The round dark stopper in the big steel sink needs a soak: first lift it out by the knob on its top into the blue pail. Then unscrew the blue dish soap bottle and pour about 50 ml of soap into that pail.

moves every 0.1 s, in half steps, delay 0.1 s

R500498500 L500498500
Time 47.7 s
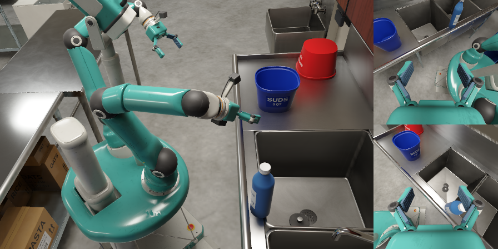C543 R531660432562561549566492426096e428636426 L470660534556562445434494425096e376635530

R502500500498496498500
R504504501494492499496
R513512504487484496500
R519520507481474493500
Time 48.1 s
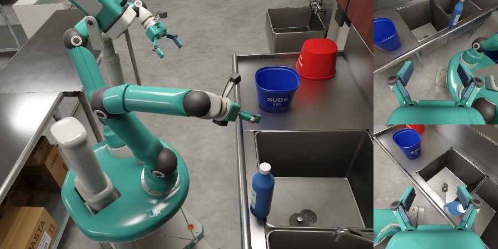C543 R531660432560562550569489429092e429636426 L470660534556562445434493425096e376635530

R526528510476466490500
R528530512474460488496
R530532512472458488500
R530534512472460488500
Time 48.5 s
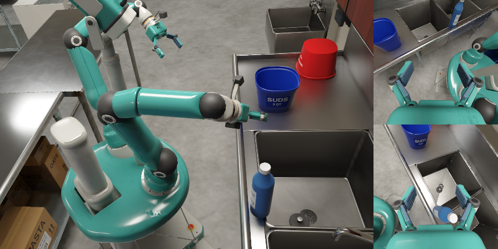C543 R537667434552567553584472453088e435634419 L470660534557562445434494425096e376635530

R530534512474460488500
R530534510474460488495
R530534510474460488500
R530536512474460486500
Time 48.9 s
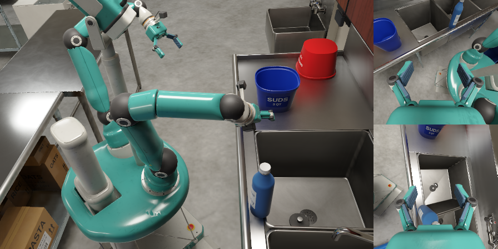C543 R543675436542574553590458486083e446633414 L470660534557562445434494425096e376635530

R530536512474460486500
R530536512474458486496
R530536510474458488500
R530538510474460488500
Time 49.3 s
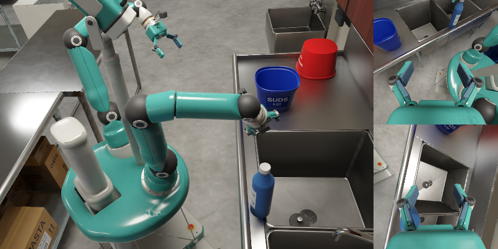C543 R550683439534580550584450523079e457633411 L470660534557562445434494425096e376635530

R530538510474460488500
R530538510476458486496
R530538508476458486500
R530540508476458488500
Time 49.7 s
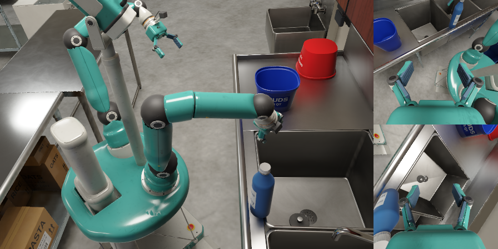C543 R556691441528586543567450556075e468634410 L470660534557562445434494425096e376635530

R530540508476458490500
R530542508476456490496
R529542506478456487500
R529542504478456487500
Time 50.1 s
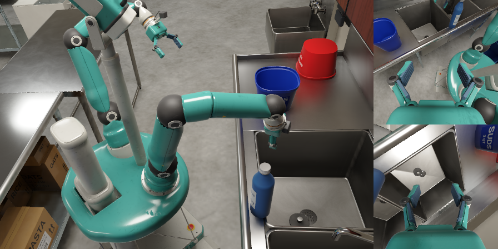C543 R563701443522591536540458582071e479636411 L470660534557562445434494425096e376635530

R529542504478456489500
R527544504478456491495
R527546504478456491500
R527546502478456491500
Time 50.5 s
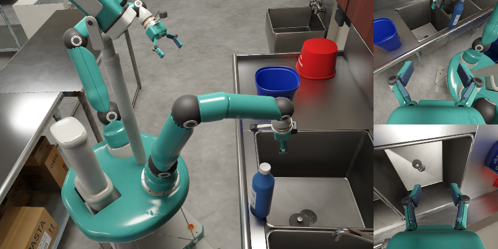C543 R569711444519594527508471595066e489638413 L470660534557562445434494425096e376635530

R527546502480454491500
R527546502481454493496
R526548500479454493500
R526550500479454495500
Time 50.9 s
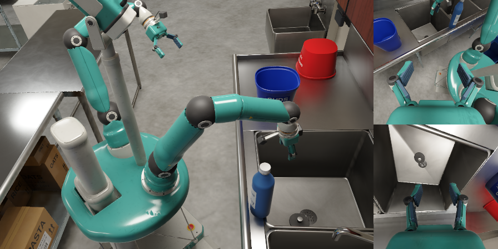C543 R575721444516597519473486595062e498642416 L470660534557562445434494425096e376635530

R524550500481454495500
R524550500481454495496
R524550500479454497500
R524552500480454499500
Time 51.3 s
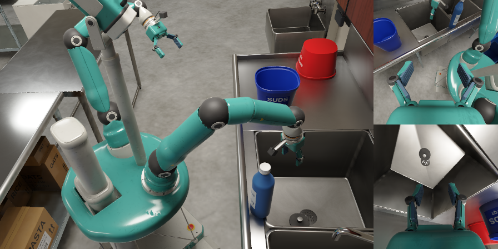C543 R581732444514599510442500581058e507647420 L470660534557562445434494425096e376635530

R522554501482454499500
R522554499482454499497
R522554499480454499500
R522554501480454499500
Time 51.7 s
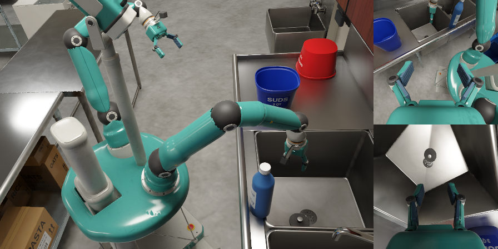C543 R586744444513599500418510556055e516654423 L470660534557562445434494425096e376635530

R520556501480454501500
R520556499480454503500
R518556499480452503500
R518556499480452503500
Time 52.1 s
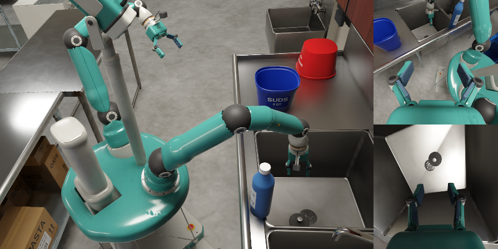C543 R590757445513599490404515523055e524662428 L470660534557562445434494425096e376635530

R518558499480454503500
R520558499481454505500
R518560497481454505500
R517560495481454505500
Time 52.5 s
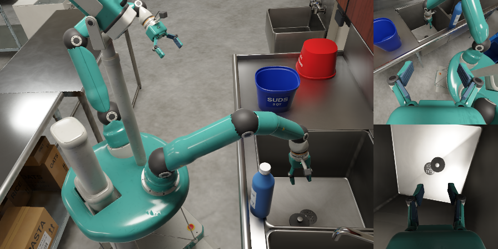C543 R594770445514597480402512486055e530671432 L470660534557562445434494425096e376635530

R517562493483454505500
R519566491483454505500
R518572487484452504500
R516578483486452504500
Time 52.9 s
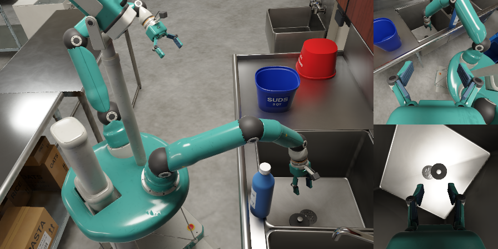C543 R598784443518595473412503453055e536682436 L470660534557562445434494425096e376635530

R515586477492458503500
R510596472500466502500
R506592475504478499500
R502576488
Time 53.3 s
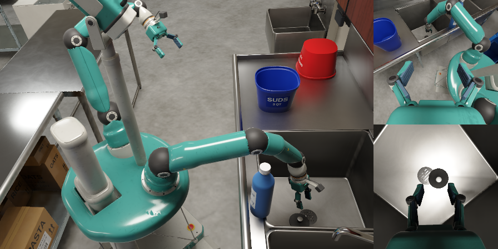C543 R601804438523594475429499430055e540696435 L470660534557562445434494425096e376635530

R500550498
R500528502
R500510500
hold
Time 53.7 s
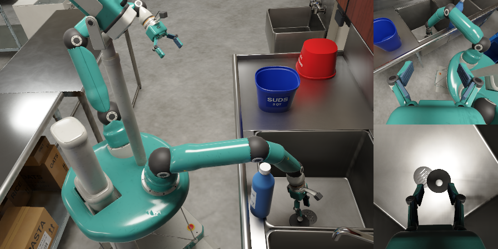C543 R601814438524594476430500428055e542706434 L470660534556562445434493425096e376635530

hold
hold
hold
hold
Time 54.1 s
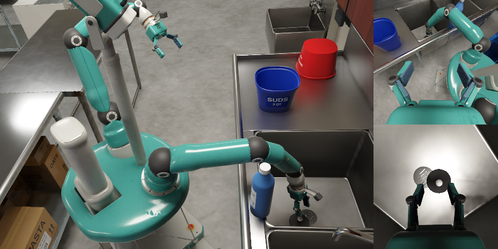C543 R601814438524594476430500428055e542706434 L470660534556562445434493425096e376635530

hold
R498496500
hold
R500496500
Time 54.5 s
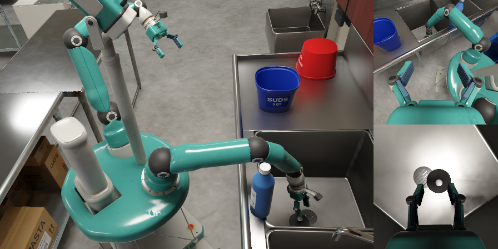C543 R601814438524594476430500428055e542706434 L470660534556562445434493425096e376635530

hold
hold
R499506496500500500497
R499518492
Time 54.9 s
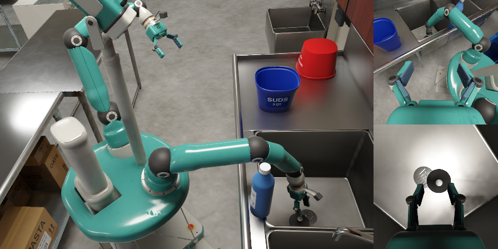C543 R601814438524594476430500428055e542706434 L470660534556562445434493425096e376635530

R498538488
R498552484
R496556486
R499550494
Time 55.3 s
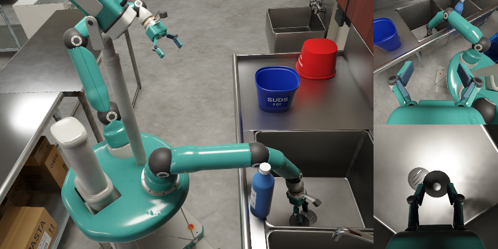C543 R601823435524594476430500428052e542712433 L470660534556562445434493425096e376635530

R500540498
R500528498
R500516500
R500508500
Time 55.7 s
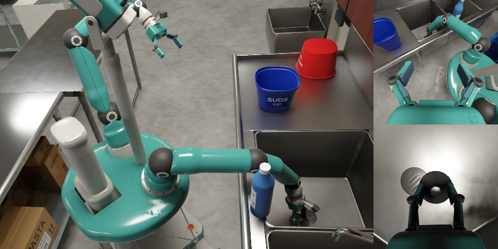C543 R601831434524594476430500428052e542721434 L470660534556562445434493425096e376635530

R498504500
R500500500
hold
hold
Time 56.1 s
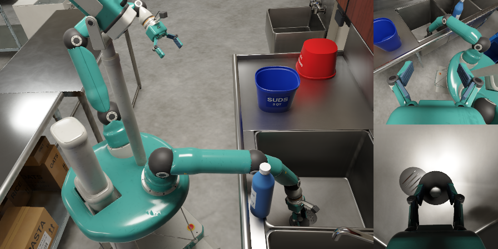C543 R601833434524594476430500428052e542723434 L470660534556562445434493425096e376635530

R500496500500500500460
R500496500500500500460
R500498500500500500460
R498498500500500500460
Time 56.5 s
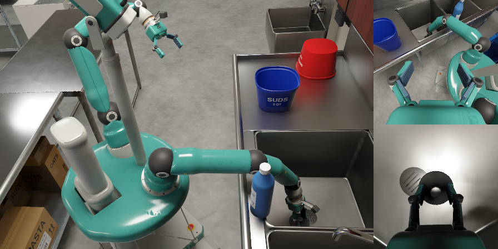C543 R601832434524594476430500428044e542723434 L470660534556562445434493425096e376635530

R498498500500500500462
hold
hold
hold
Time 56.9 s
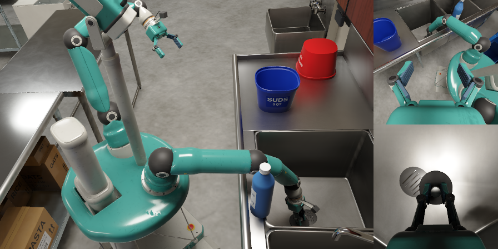C543 R601833435524594476430500428022e542723434 L470660534556562445434493425096e376635530

R500496498
R500490500
R500482500
R500466500
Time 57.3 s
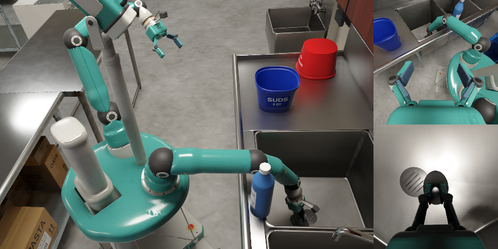C543 R601832435524594476430500428016e542723434 L470660534556562445434493425096e376635530

R498448500
R502422512496498501500
R502404526492496501500
R505396546490492504500
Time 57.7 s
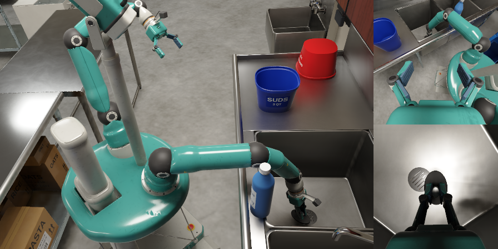C543 R601819436525594475431499428014e542713434 L470660534556562445434493425096e376635530

R507396558492486503500
R510396563494482503500
R508396564496480503500
R508396564498480502500
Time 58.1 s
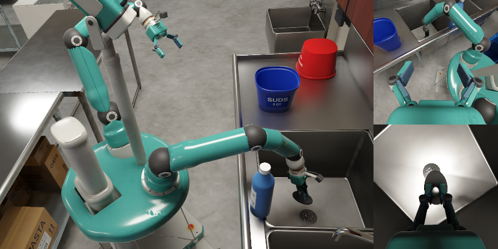C543 R603797448526593473439494421014e540697440 L470660534556562445434493425096e376635530

R506396562500478502500
R506394562502476502500
R506394562502476500500
R504396562502476500500
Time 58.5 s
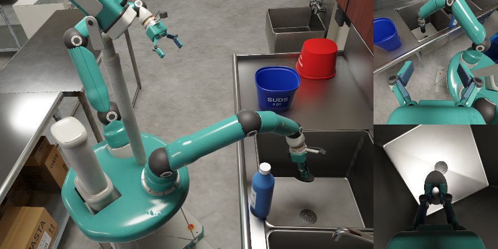C543 R604776462529593478453494412014e535683445 L470660534556562445434493425096e376635530

R502396562504474497500
R500394563504474497500
R497394561504474497500
R495396561503474495500
